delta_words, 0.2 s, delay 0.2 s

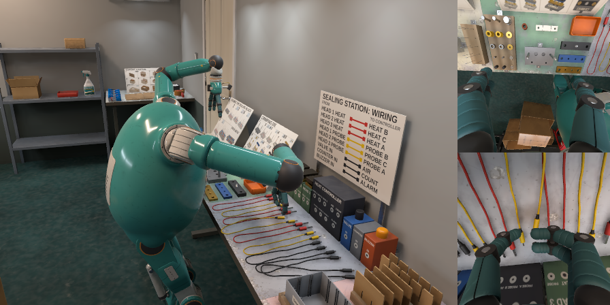R 217 677 1227, 5 100 0, -21 1 98, 17, tips 0 -30 148, 12 4 124, -12 4 124. L -59 395 1692, 0 100 0, 31 0 -95, 126, tips 0 75 145, 12 -74 147, -12 -74 147. Base. Camera 733, 0 34 94, 100 -1 0

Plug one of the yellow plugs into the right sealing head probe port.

R right 1 down 17 away 5 tipaway 1 cw 5 open 1t500499501i500500500m500500500 B500500500
